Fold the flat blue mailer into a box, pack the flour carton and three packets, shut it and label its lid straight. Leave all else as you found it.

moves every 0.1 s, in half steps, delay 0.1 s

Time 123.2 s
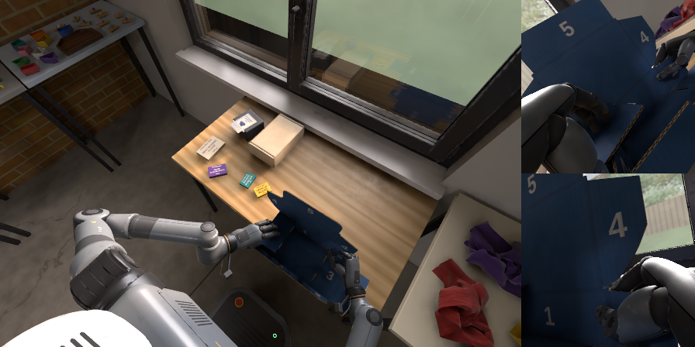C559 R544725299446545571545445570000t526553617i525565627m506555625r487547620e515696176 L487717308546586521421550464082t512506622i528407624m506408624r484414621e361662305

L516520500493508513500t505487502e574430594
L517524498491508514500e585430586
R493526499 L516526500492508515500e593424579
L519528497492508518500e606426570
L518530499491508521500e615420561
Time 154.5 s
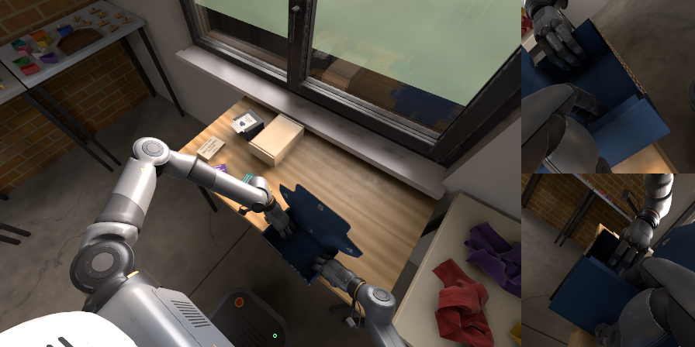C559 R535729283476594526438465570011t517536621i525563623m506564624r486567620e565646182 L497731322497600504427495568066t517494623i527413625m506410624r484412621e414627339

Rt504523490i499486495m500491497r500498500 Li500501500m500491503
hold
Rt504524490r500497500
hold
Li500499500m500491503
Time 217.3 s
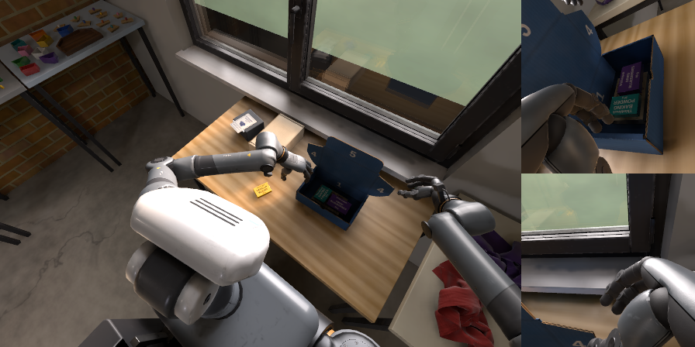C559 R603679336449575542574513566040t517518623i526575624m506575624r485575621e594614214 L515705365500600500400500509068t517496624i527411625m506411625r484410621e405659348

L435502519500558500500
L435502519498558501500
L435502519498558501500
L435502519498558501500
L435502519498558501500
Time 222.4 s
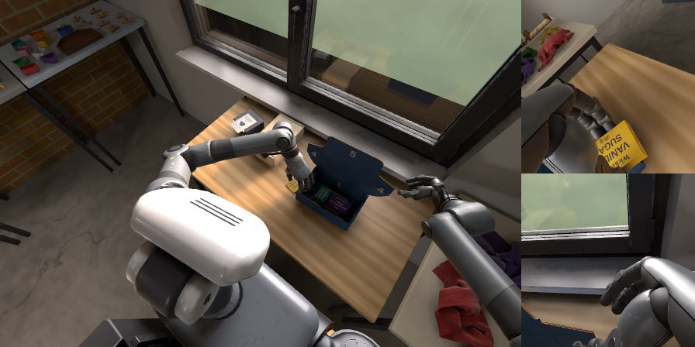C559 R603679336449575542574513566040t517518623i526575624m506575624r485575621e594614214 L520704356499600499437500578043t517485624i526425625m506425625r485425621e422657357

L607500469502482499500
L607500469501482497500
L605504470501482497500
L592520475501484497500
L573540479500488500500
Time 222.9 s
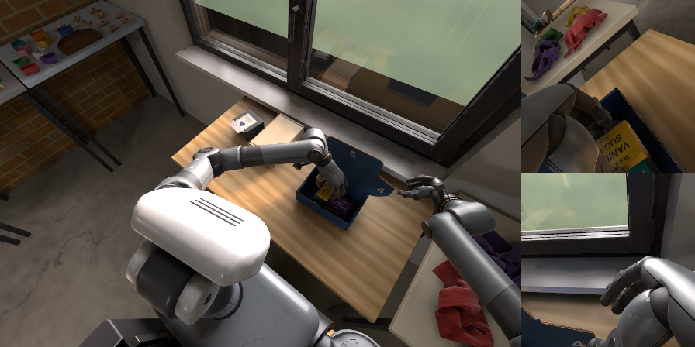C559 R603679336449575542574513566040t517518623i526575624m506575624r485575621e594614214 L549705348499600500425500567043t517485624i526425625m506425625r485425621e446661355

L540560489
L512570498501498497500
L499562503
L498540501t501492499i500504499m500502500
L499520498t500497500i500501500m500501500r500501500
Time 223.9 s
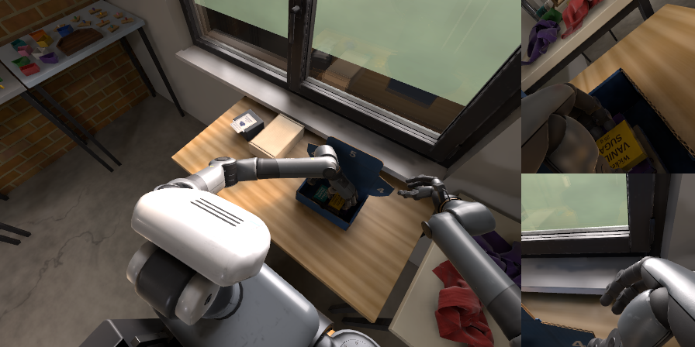C559 R603679336449575542574513566040t517518623i526575624m506575624r485575621e594614214 L559722346500600499422500563047t517487624i526423625m506423625r485423621e455666349

Li501493500m500494500r499493500
Lt500503500i500495500
Lr500498500
Lt500499500
Lt500499500
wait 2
L499452503
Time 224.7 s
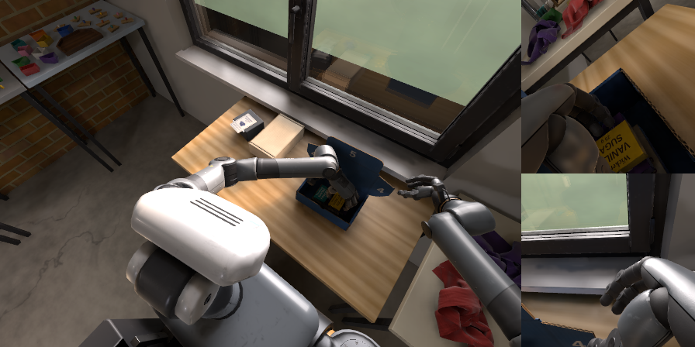C559 R603679336449575542574513566040t517518623i526575624m506575624r485575621e594614214 L559722346500600499422500563058t517490624i527416625m506416625r484416621e455666349

L494408506500496500500t500498500i500502500m500503500r500503500
L478404517494484501500t500495500i500504500m500505500r500505500
L459426533485472502500i500504500m500505500
L443446549478460501500t500496500i500505500m500506500r500505500
L431460557475452500500t500496500i500505500r500505500e410498508
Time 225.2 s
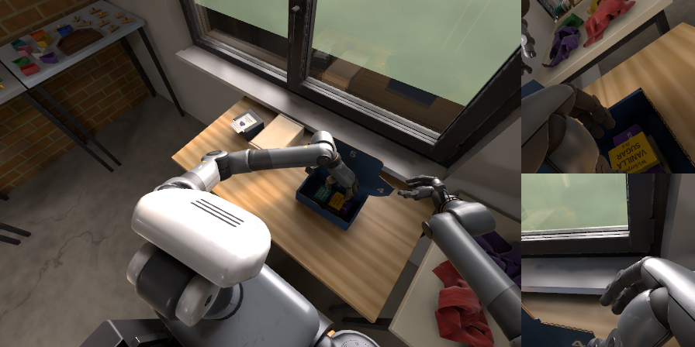C559 R603679336449575542574513566040t517518623i526575624m506575624r485575621e594614214 L555703349500600495415503553050t517487624i527419625m506421625r484420621e448662354

L428466559475448500500t500496500i500505500
L428466559475448500500t500499500i500502500
L427468558475450500500t500495499i500504499m500502499
L427468558475450500500t500499500i500501500m500501500
L428468559473448501500t500499500m500500499
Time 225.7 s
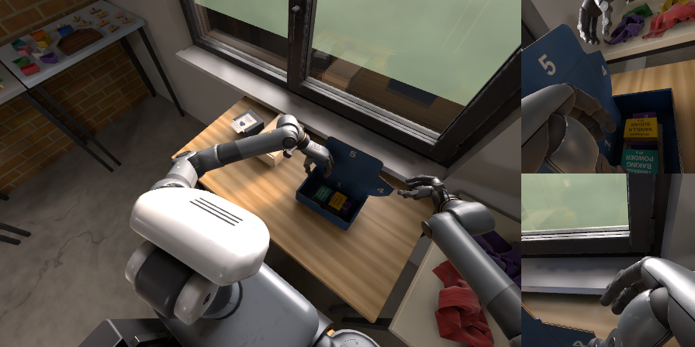C559 R603679336449575542574513566040t517518623i526575624m506575624r485575621e594614214 L536693364508596474401510507041t517482624i526425625m506425625r485424621e424662354

L428468559473448501500m500499500
L431470557475450500500
L440472557475450500500
L465476556475450500500
L492482555475450500500
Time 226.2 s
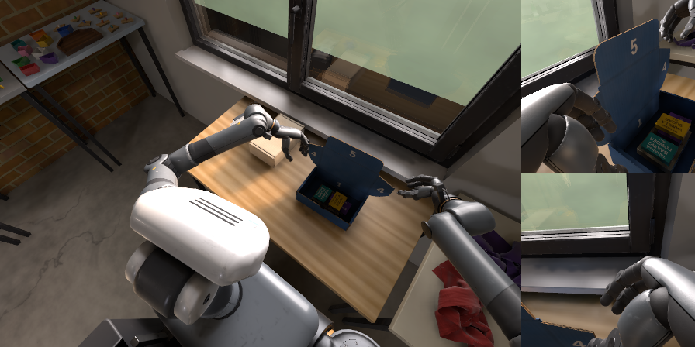C559 R603679336449575542574513566040t517518623i526575624m506575624r485575621e594614214 L517684380525588459409506458040t517482624i526425625m506425624r485425621e405659348

L519488554475450500500
L539492552475448500500
L549492550475448500500
L549494546478452501500
L535496529487470501500
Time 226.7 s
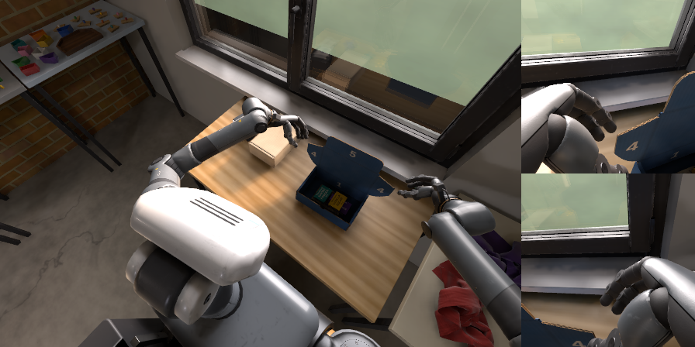C559 R603679336449575542574513566040t517518623i526575624m506575624r485575621e594614214 L523681394546577456439491421040t517482624i526425625m506425624r485425621e410661350

hold
hold
hold
hold
R490512506500498500500t500502500i500499500m500498500r500496500
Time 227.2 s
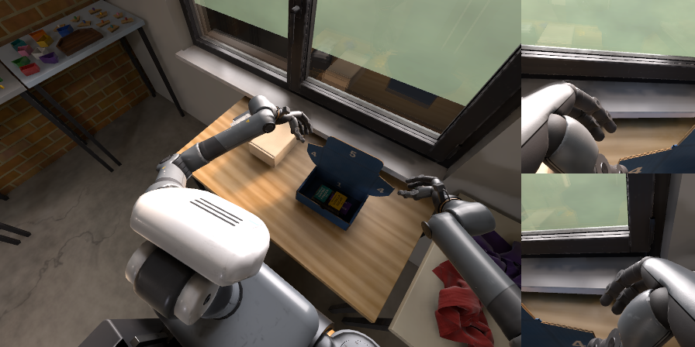C559 R603679336449575542574513566040t517518623i526575624m506575624r485575621e594614214 L528680398551575458450486415040t517481624i526425625m506425624r485425621e414662351

R479524512t500505500i499493500m500495500r501494500 L502504499t500497500i500504500m500502500r500503500
R474530515501496502500i499491500 L510518490t500495500i499506500m500505500r500506500
R473528518501496502500i500497500m500495500r500495500 L519534477t500495500i499506500
R475528517500496500500t500503500i500497500m500495500 L524540473t500495500i499505500m500505500r501506500
R477526516 L524538473t500496500m500505500
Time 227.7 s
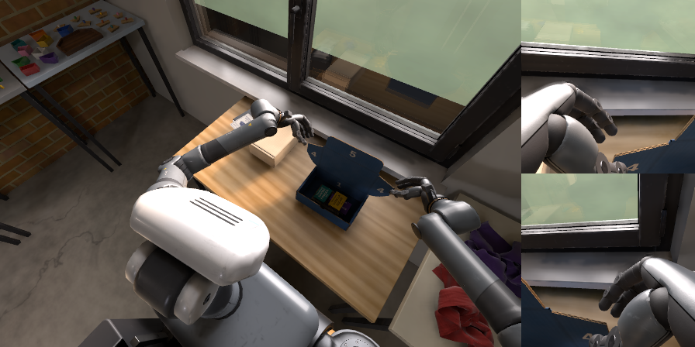C559 R598685339448575541572514568029t517523623i525568624m506570624r486569621e595619217 L530684395551575458450486415031t517478624i526431625m506429624r485429621e415664350

R486516508t500503500 L513524483t500499500m500500501
Rt500503500 Lt500495499i500504499m500501500
Rt500502500 Lt500498500i500501500m500502500
Rt500500501m500498500r500497500 Lt500498499i500502499m500502499r500505500
Rt500503500i500497500m500495500r501494500 L500500500t501495499i500504499m500503499r501507500
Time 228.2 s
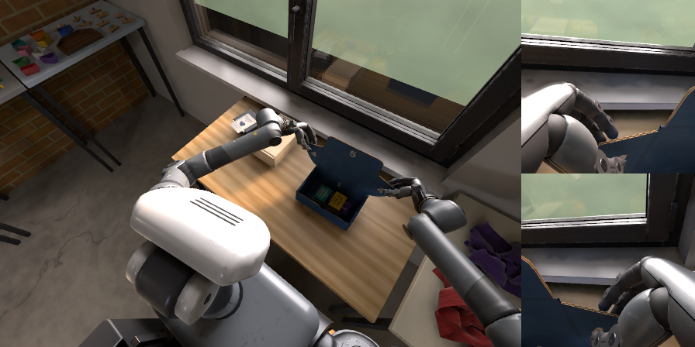C559 R595688341448575541572513568023t517526623i525566624m506566624r486567621e595622218 L533689392551575458450486415022t517472623i525435625m506432625r486433621e417666348

R500500500t500504500 Lt500497500i500505500m500504500r500505500
Rt500505500i500497500m500495500r501494499 Li500503501r501506500
Rt500504500i500497500m500495500r501494499 Lt500499501i500503501m500504501r501506500
Rt499504500i500497500m500495500r501494500 Lt500497500i500505500m500505500r501506500
Rt499504500i500497500m500497500 Lt500496500i499506500m500505500r501506499
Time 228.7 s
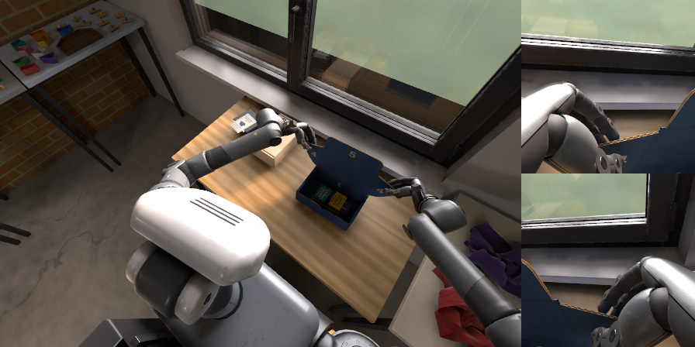C559 R595688341448575541572513568014t517531624i525563624m506560625r486558621e595622218 L533689392551575458450486415014t517469623i525440625m506437625r486442621e417666348

Rt500504500i500496500m500501500r500495500 Lt500496500i499506500m500506500
Rt500504500 Lt500496500i499506500m500505500
Rt500504500i500496500r500499500 Lt500496500m500505499r500501500
Rt500499500i500496500 Lt500499500i500502499m500501500
Rt500499500i500496500 Lt500495498i500503498m500501499
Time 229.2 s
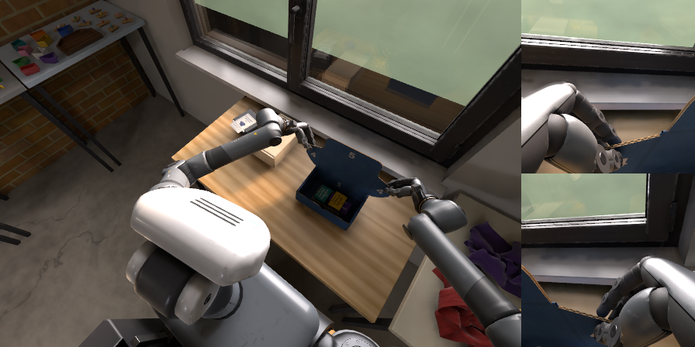C559 R595688341448575541572513568006t517536624i524558624m506560625r487554621e595622218 L533689392551575458450486415002t517465624i524448625m506445625r487447621e417666348

Ri500496500 Lt501491497i500505498m500502499r500502499
Rt500502500i500499500m500499500r500498499 Lt501490497i500505498m500502498
Rt501506498i500499499m500498499 Lt501490497i500505498m500503498
Rt501510497i500497498m500496498r500498499
Rt501508498i500498499m500497499 Lm500503499
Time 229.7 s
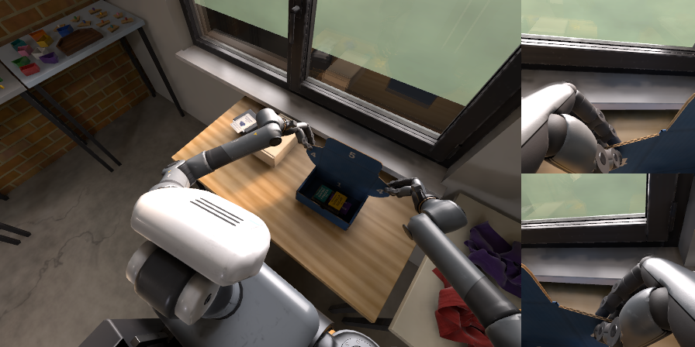C559 R595688341448575541572513568003t517536624i524554624m506559625r487554621e595622218 L533689392551575458450486415000t517464623i524449624m506445624r487448621e417666348

Rt501508498i500497499
Rt501508498
Rt501509497i500496498r500497499
Rm500498499
R497500499498502501500 L499500498500496500500
R491502492497512499500 L494500490501486502500
R479502484496524498500 L488500479502474503500
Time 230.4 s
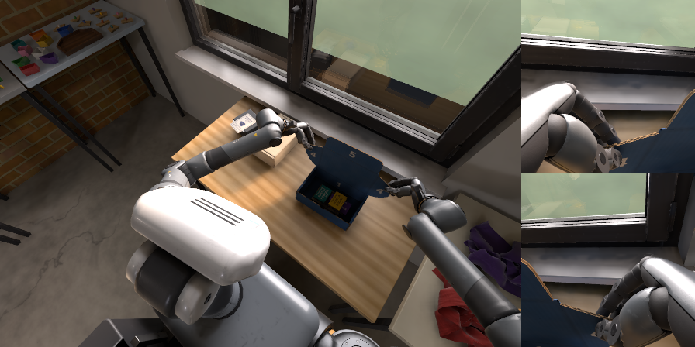C559 R595688341448575541573514567000t517539623i524553623m506557624r487554621e595622218 L533689392552575459452486413000t517463623i524449624m506445624r487448621e417667348

R469502478496532498500 L487500468503468505500
R463502480496534498500i500496499r500496498e493530479 L490498462502466503500
R465502488496530498500 L497498463501470502500
R469500497497524499500 L505500468501476502500
R469502502497520499500 L508500470501480502500
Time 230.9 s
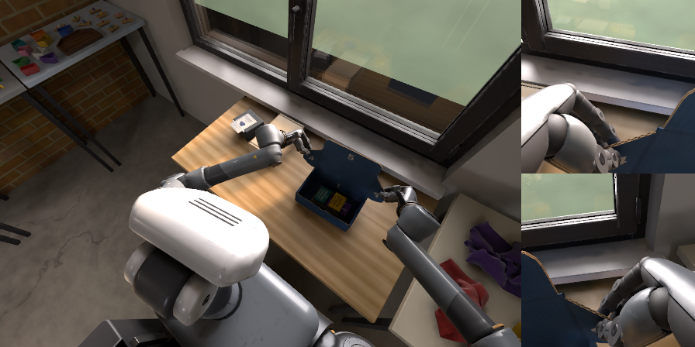C559 R589688337465578551589512543000t516540623i524555624m506557624r487553621e593629212 L530689385559578477479488403000t515463623i524448624m506445624r487447621e414673340

R469502502497520499500r500500501 L510498469501480502500t504492498i499507498r500502499
R467502503499520498500 L514498469501480502500
R467504507499520498500t501507498r500501500 L517500470501480502500
R466504510497518499500r500498499 L518500471501482502500
R465506511497520499500 L519502469501480502500e530514492
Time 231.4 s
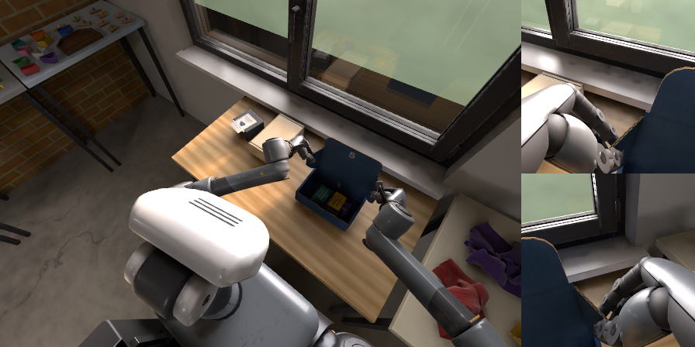C559 R583688337477579557596511524001t518538623i524557625m506555623r487552621e593635215 L531689379560579491499489401001t518464624i524445626m506448623r487450620e419679335

R457510513500524496500r500500501 L522506462504474500500
R449516511502528492500e487548558 L523510455508470498500
R442530496507526492500t499511496r500499500e482552545 L510524448510474494500t498490497r500499500
R444542483510520490500 L494538448511480491500
R448556474511512491500e469570495 L483552450513488490500
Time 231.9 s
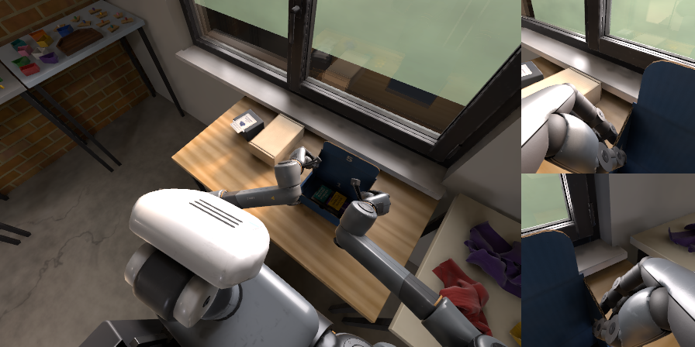C559 R574690336499577563600503498004t520538623i525563626m506555623r487551621e590646225 L533691370562577514525497403004t521466624i524442627m506448623r487449620e426684329

R456562472513504490500t498509497i499486496e458578471 L481562455513496490500
R466568473513498490500e452576456 L484568463512502489500
R475566477511494491500e454560452 L486566471510506490500
R490548483507490496500e474530455 L488548486506510494500t497489496
R502524487502486499500e494502462 L490524499502514499500
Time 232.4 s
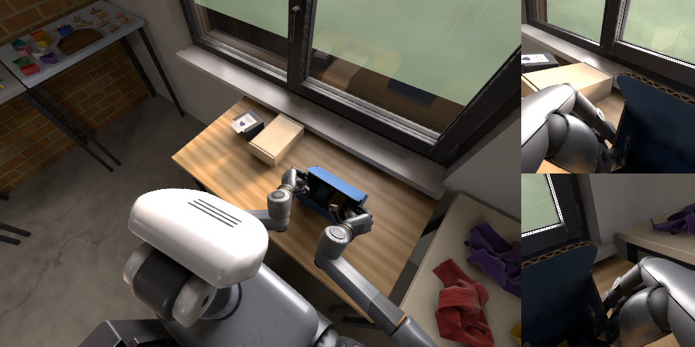C559 R567704328509569572600494493004t519538623i525563626m506555623r487550620e580664218 L526705361569568526530506405004t519466624i524442627m506448623r487449620e414686318

R504510495500488500500e502494476 L498510504499512503500
R500506500 L503506501
hold
Rt501510497
Rt501507498i499490497 Lt500486496i499515495m500501500
Rt500503499i500497499 Lt501476490i498520491m500504498r500501500
Rt499500500i500501500m500501500r500501500 Lt502468486i498525489m500506497r500502499
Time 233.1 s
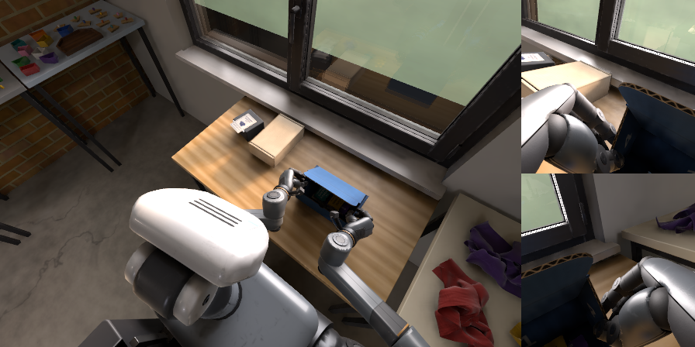C559 R567705327507568573600493498004t519538624i525562626m506555623r487550620e579664213 L525706362570568523526507404004t518466624i524443627m506448623r487449620e410684319

Rt500499500i500501500m500502500r500502500 Li498525488
Rt500498500i500501500m500503500r500503500 Li498526488
Rt500497499i500501499m500503500r500503500
R499502503498498501500t499494499i500504499m500506500r499507500
Rt498488499i501507498m500511501r499513500
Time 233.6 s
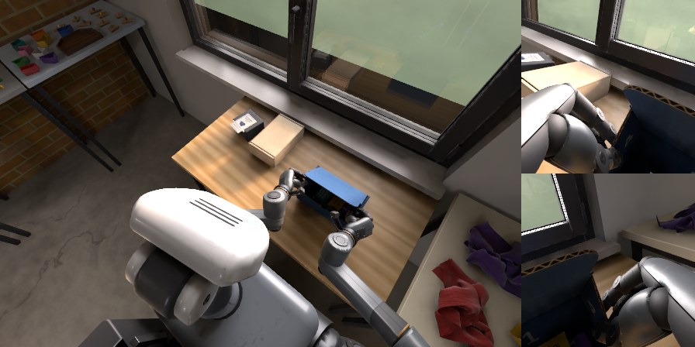C559 R567705327506568573600493498010t519535624i525566626m506558623r487552620e579664213 L525706362569568523526507404000t517464623i524444626m506450622r487450619e410684319

Rt498490500
Rm500506501r499510501 L502504496
R499500498500498500500t500497501m500504501r499508501
R495498491500490500500t500497501i500502500m500504501r499507500e497496479
R491496484500482500500e494494462
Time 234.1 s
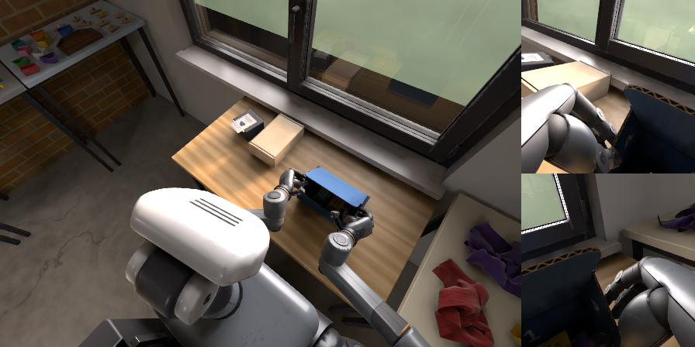C559 R567706327505568573600493499031t517524623i526573624m506569624r486568621e579664213 L525706362569568523526507404000t517464623i524444626m506450622r487450619e410684319

R490494483500480500500i500500499r500502500
R493492479501480502500t500498500i500500499m500502500r500503500
R505480468498480508500t500492500i501506500m500508500r499508500
R519468457494480513500t500487500i501512500m500513500r499513500
R549460472488474523500t500486500i501513501m500514500r499514500
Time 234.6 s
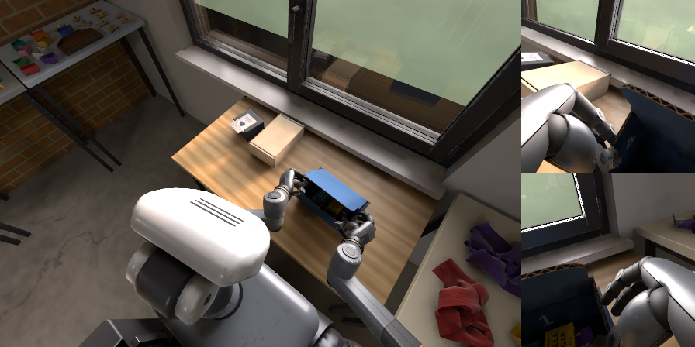C559 R565703321491569572599496517039t517520624i526576624m506574625r485575621e581657202 L526706361570568523525506403000t517463623i524445626m506450622r487450619e410684319

R572458501484468532500i501507501r499509500
R573460532484468532500
R560466553486470529500
R548474565487472526500e533436566 L501504502500502500500
R534482568489476525500e529452580
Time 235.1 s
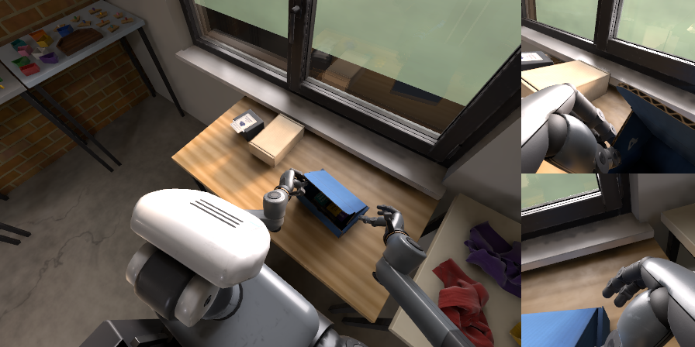C559 R579694323455571554588523542066t517506624i527588625m506588625r484588621e590630200 L526706361570568522525506403000t516463623i524445626m506450622r487450619e410684319

R523488570488476523500e523466586
R505496578488476523500e518484600 Lt505472487
R479508592487476521500
R456518601487476521500
R447524601487476521500
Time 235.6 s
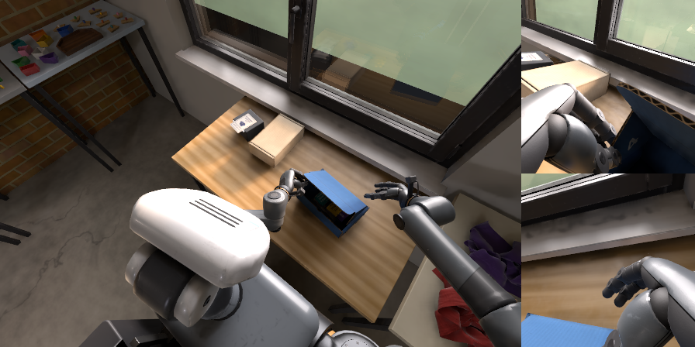C559 R581692342429563532568547557066t517505624i527588625m506588625r484588621e595623225 L526706361570568522525507403000t517463623i524445626m506450622r487450619e410684319

R446524600489478520500
R445524598489478520500
R446536583491482517500i500501500r500499500
R451558555494492510500t500505500i500498500m500498500e448538583
R463566523t500499500i500501500m500499500
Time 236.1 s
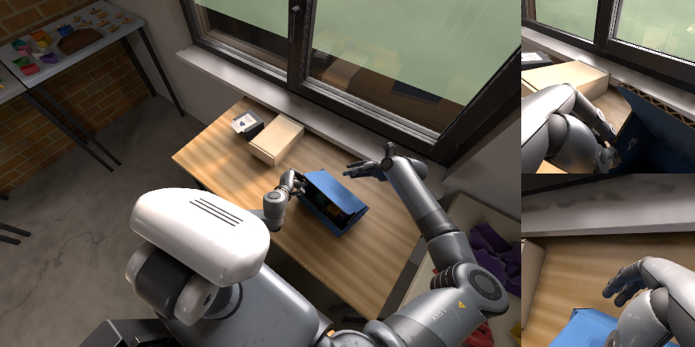C559 R565698367414550508543565563066t517505624i527588625m506588625r484588621e585636259 L526706361570568522525507403000t517463623i524445626m506450622r487450619e410684319

R477548499t500505500i500497500m500498500 L500502500
R487528489t500499500i500500499m500500499 Lt502484494i499514495m500503499
R496512493t500502500i500499500m500499500 Lt500499500i500501500m500501500
Rt500498500m500501500 Lt500501500i500499500m500499500r500499500
Lt500501500i500499500m500498500r500498500
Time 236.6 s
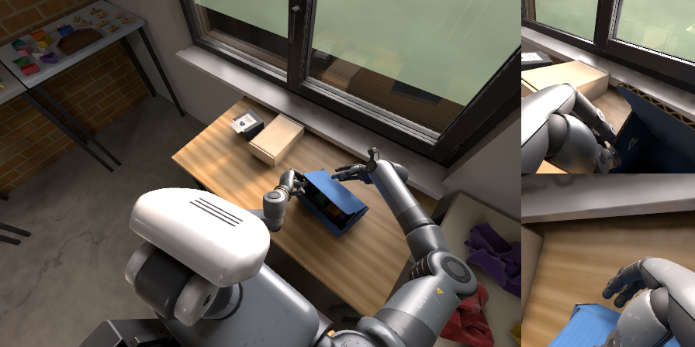C559 R559709369413548507542566562062t517508624i527587625m506587624r484588621e581641263 L525706361570568522525507403000t517464623i524444626m506450622r487450619e410684319

Lt500501500i500499500m500497500r500497500
Lt500502500i500497500m500497500r500496500
Lt500508500i501490499m500491501r499491501
Lt500512500i502485498m500487502r499489501
Lt500508500i501489498m500487502r499490501
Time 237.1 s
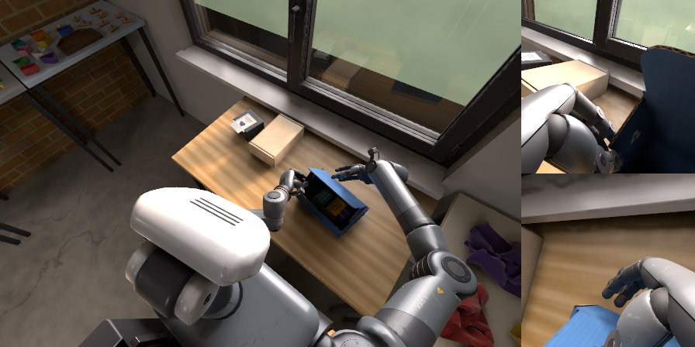C559 R559709369413548508542566562064t517507624i527587625m506587625r484588621e581641263 L526707361570568522524506403008t517468624i525440626m506445622r487445619e410684319

Li500496499m500491501r499490501
Rt500500499
hold
L496498498500504500500t500503500i500498500m500496500r500495500
L491496492500512500500
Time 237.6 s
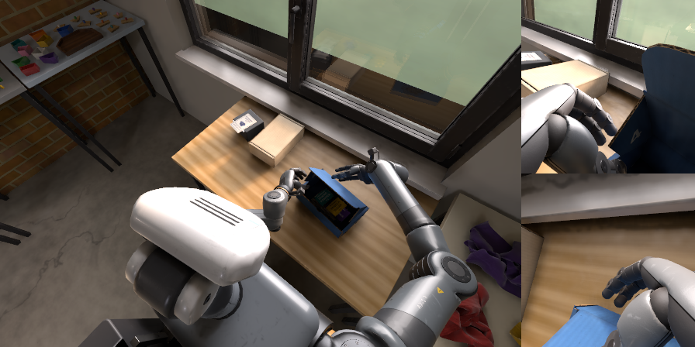C559 R559709369413548508542566562064t517507623i527587625m506587625r484588621e581641263 L526706361570568522524506403028t517476624i526430624m506432624r485431621e410684319

L484496488500518500500e461478516
R496500498502498496500t500500501 L483494487500520500500
R495500496507498492500 L476490486501522502500t500505500i500496500m500496500r500496500
R495502496508498491500 L464486486503520505500t500508500i501492500m500492500r499492500
R494502494509496488500t499500500 L461480492509526508500
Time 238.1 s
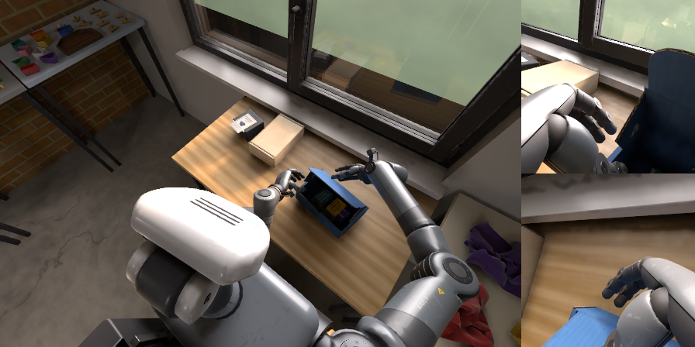C559 R559709369414551508543564564064t517506624i527587625m506587625r484588621e582641262 L522705358572569511508507401035t517479624i526427624m506427624r485427621e400678322

R493502492512496484500 L469480506512536514500e446426547
R491506492515496482500 L476482518517546518500e456410564
R491508492516496479500t498500500 L481482523518550520500e465402568
R491510492518494478500t497500500 L483480519518550520500e476398562
R491508492517494481500 L486478515518548520500e487394558
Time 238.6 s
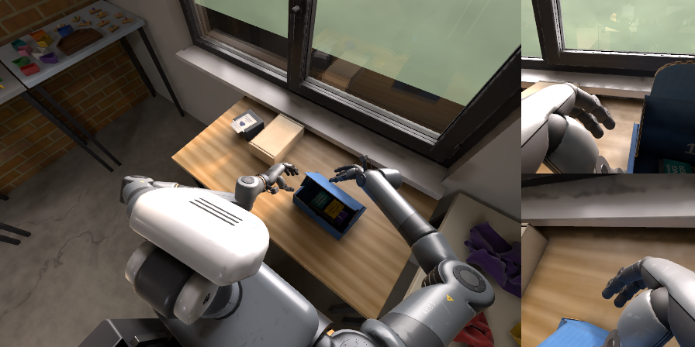C559 R557711367422562512550549572064t518506624i527587625m506587625r484588621e585639257 L513701359563578496472518406049t516486624i527420624m506420624r484420621e387658334

R492508491513496483500 L490476510518548520500e498396554
R492508493512496484500 L496478505519550521500
R495504496508498491500t498500499e504500491 L500478500517550522500
L502478499516550521500
R499504498502500499500t498499499 L502476496518548520500
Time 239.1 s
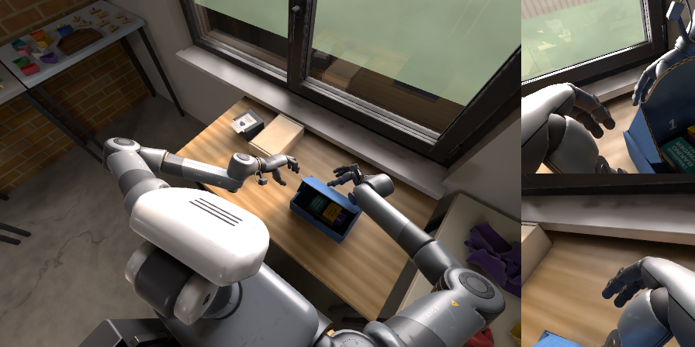C559 R556712366431571517553532579063t517507624i527587625m506587625r484588621e587638254 L511695361542590486429522433049t516486624i527420624m506420624r484420621e388631348

L503474494518548520500
Rt498498500 L506476490518550520500
L507478489518550520500
L508480486519548521500
Rt498497500 L510480478519548521500
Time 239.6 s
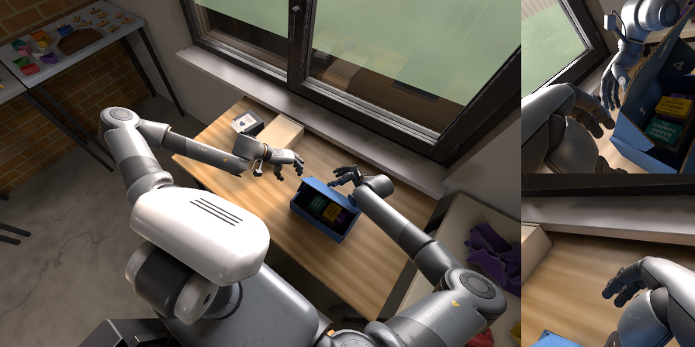C559 R556712366432571518553531579063t517508623i527587625m506587625r484588621e587638253 L511689359518598488404515475049t516486624i527420624m506420624r484420621e396612356

L517486461515544519500
L522496434512536514500
Rt500499500 L527506413509528511500
L531510409508522509500
Rt502501501 L533514408509522508500i500498500
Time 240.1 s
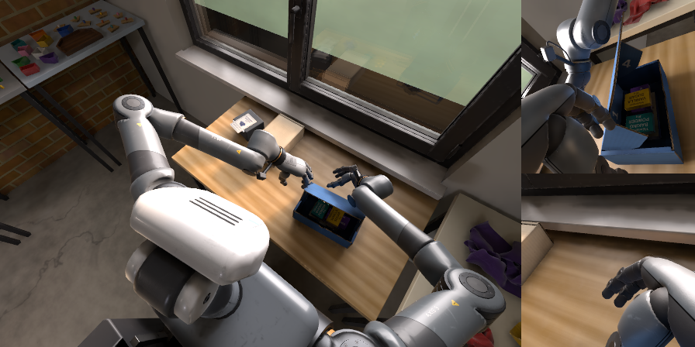C559 R556713366432571517553531579065t515505623i527587625m506587625r484588621e587638253 L515687346500600498401501512049t516486624i526422624m506420624r484420621e407610362

R500500500t501501500 L533516408509522508500i500497501
Rt501501500 L523532427507528505500i500496501
L505564468507538492500
L489592501505546485500i500496500e499532498
L486606515505544485500i500497500e504526500
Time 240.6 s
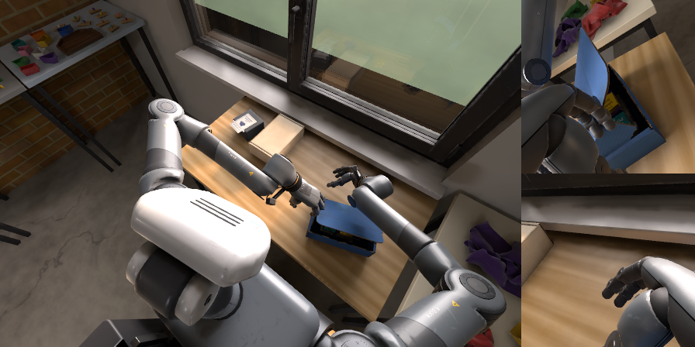C559 R556713366432571518553531579064t517507623i527587625m506587625r484588621e587638253 L521696327498600507407496537049t516486624i526421625m506420624r484420621e421621367

L491602517506536490500i500500499e519532501
L501590513506524494500i500501500m500498501e522536502
L509572516503512498500i500502500
L515552519502504499500
L515534519
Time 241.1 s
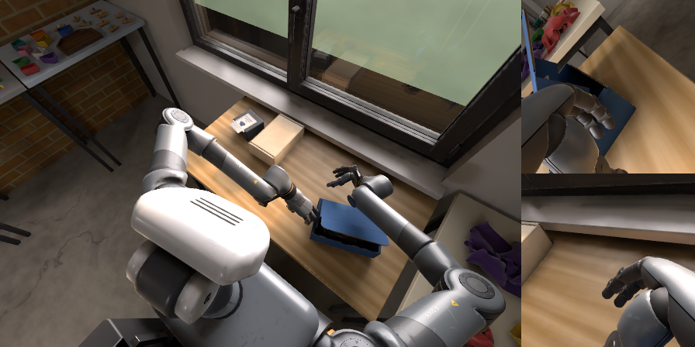C559 R556713366432571518553531579064t517507623i527587625m506587625r484588621e587639253 L521720331509599510421501561050t516486624i527419625m506420625r484420620e425629367

L510514513r500499501
L497506495502500499500
L478508473505500497500
L465508458507500496500m500500499
L461500456508500493500
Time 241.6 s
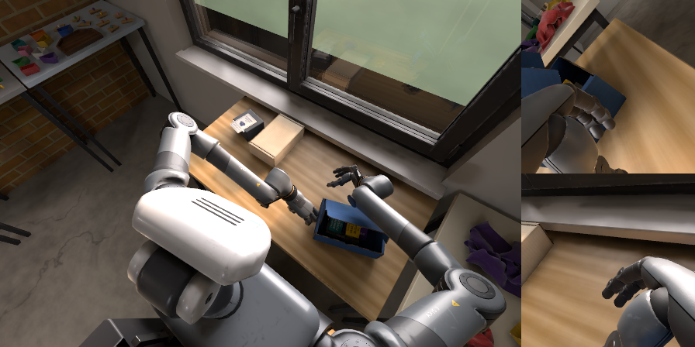C559 R556713366432571518553531579064t517507623i527587625m506587625r484588621e587638253 L521726331510599512421501562050t516486624i527420625m506420625r484420621e424634366

L471496466506500494500
L486498483
hold
hold
hold
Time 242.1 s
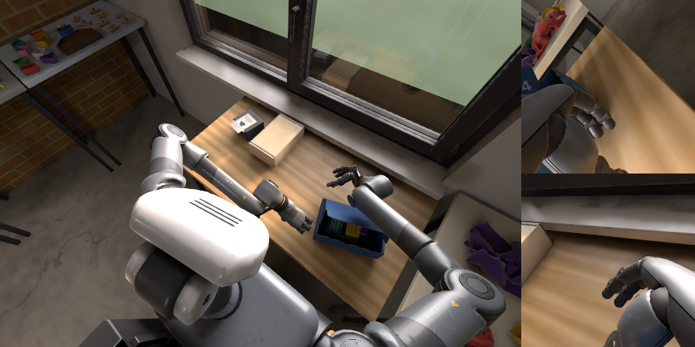C559 R556712366432571518553531579064t517507623i527587625m506587625r484588621e587638253 L514725324513598516421501562050t516486624i527420625m506420624r484420621e416639363

R512484505492502507500t500499500i500501500m500501500r500501500 L501472477498478492500t500495500i500505500m500504501r500505500
R524468509486504515500 L501448453497456483500m500510501
R527460510484504521500 L505446449498444480500t500495500i499506500m500506500r500506499
R523462508482504522500t500499500 L513456451497444479500t500496500i499506500m500506500r501506499
R527462510482504522500 L522470458497444479500t500496500e478600416
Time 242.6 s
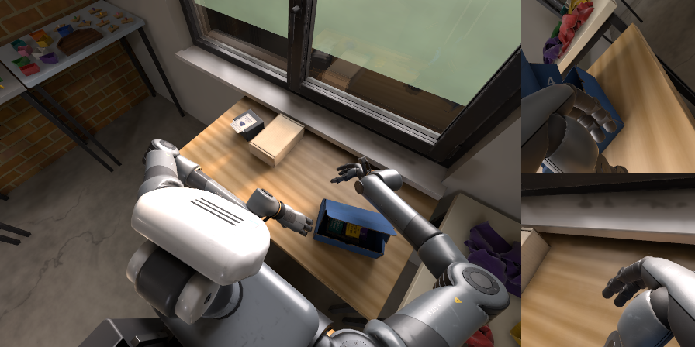C559 R559707367425565513551543575065t517506623i527588625m506588625r484588621e587635256 L515718317518597518409509540039t517482624i526425625m506427625r485425621e406651354

R529464511482504522500 L529480463497444479500t500496500r500503500
R527464510482504522500 L530486464497444479500t500499500i500502500
R523466508483504519500 L530488464495444480500t501495499i500504499m500502499
R512478505491502512500 L532490463495444480500t500499500i500501500m500501500e534580393
L536494466498444480500t500499500i500499500e547568397
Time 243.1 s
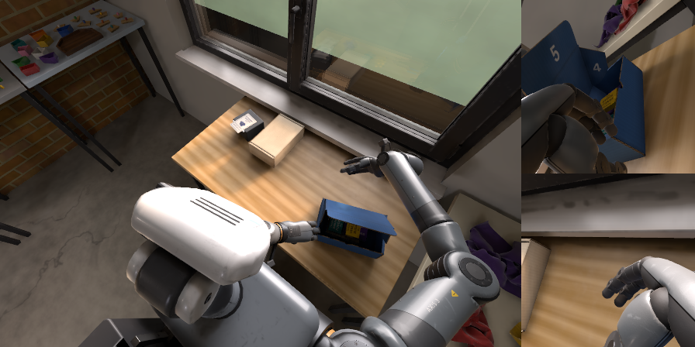C559 R566697369414551507543564564066t517506623i527588625m506588625r484588621e584634262 L523712307524594525405528489030t517477623i526431625m506430625r485429621e405677328

L545496470498444480500m500499500e560558399
L556496477498446480500e575546405
L566500486498446480500e588536413
L573502495495446480500e600524420
L580504498495446480500e608512427
